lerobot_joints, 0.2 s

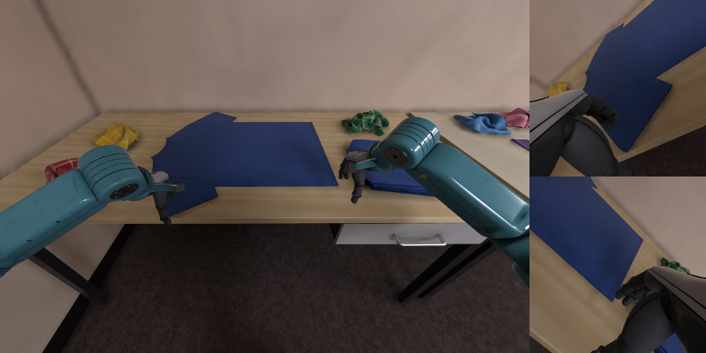R joints 71 41 -46 104 -138 88 -137, 615 -231 866, -1 0 -100, 100 0 -1, 79, tips 15 1 124, 21 95 126, 4 94 125. L joints 66 47 -49 119 36 -98 66, 557 247 848, 0 0 -100, -96 -27 0, 79, tips 16 -1 125, 21 -95 126, 4 -94 125. Torso joints 179. Base. Head 0 40. Camera 211 0 1240, 77 0 -64, 0 -100 0
{"right_j1.pos": 71.0, "right_j2.pos": 41.1, "right_j3.pos": -46.4, "right_j4.pos": 103.8, "right_j5.pos": -137.6, "right_j6.pos": 87.9, "right_j7.pos": -136.6, "right_grip.pos": 82, "right_thumb_x.pos": 15.4, "right_thumb_y.pos": 0.7, "right_thumb_z.pos": 124.5, "right_index_x.pos": 20.9, "right_index_y.pos": 95.0, "right_index_z.pos": 125.8, "right_middle_x.pos": 4.2, "right_middle_y.pos": 94.0, "right_middle_z.pos": 125.2, "left_j1.pos": 66.2, "left_j2.pos": 47.1, "left_j3.pos": -49.0, "left_j4.pos": 118.9, "left_j5.pos": 36.4, "left_j6.pos": -97.6, "left_j7.pos": 65.8, "left_grip.pos": 82, "left_thumb_x.pos": 15.6, "left_thumb_y.pos": -0.8, "left_thumb_z.pos": 124.5, "left_index_x.pos": 20.9, "left_index_y.pos": -95.0, "left_index_z.pos": 125.8, "left_middle_x.pos": 4.2, "left_middle_y.pos": -94.0, "left_middle_z.pos": 125.2, "t1.pos": 179.0, "forward.pos": 0.0, "left.pos": 0.0, "turn_left.pos": 0.0, "pan.pos": -0.1, "tilt.pos": 40.0}

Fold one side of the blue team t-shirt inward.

{"right_j1.pos": 72.6, "right_j2.pos": 36.6, "right_j3.pos": -46.5, "right_j4.pos": 94.5, "right_j5.pos": -139.7, "right_j6.pos": 84.5, "right_j7.pos": -140.9, "right_grip.pos": 81, "right_thumb_x.pos": 15.4, "right_thumb_y.pos": 5.7, "right_thumb_z.pos": 124.5, "right_index_x.pos": 20.9, "right_index_y.pos": 103.5, "right_index_z.pos": 124.5, "right_middle_x.pos": 4.2, "right_middle_y.pos": 89.0, "right_middle_z.pos": 125.2, "left_j1.pos": 67.3, "left_j2.pos": 45.4, "left_j3.pos": -49.6, "left_j4.pos": 114.3, "left_j5.pos": 34.3, "left_j6.pos": -98.4, "left_j7.pos": 66.9, "left_grip.pos": 81, "left_thumb_x.pos": 15.6, "left_thumb_y.pos": -4.7, "left_thumb_z.pos": 124.5, "left_index_x.pos": 20.9, "left_index_y.pos": -103.5, "left_index_z.pos": 124.4, "left_middle_x.pos": 4.2, "left_middle_y.pos": -89.0, "left_middle_z.pos": 125.2, "t1.pos": 179.2, "forward.pos": 0.1, "left.pos": -0.1, "turn_left.pos": 0.0, "pan.pos": 0.0, "tilt.pos": 40.0}
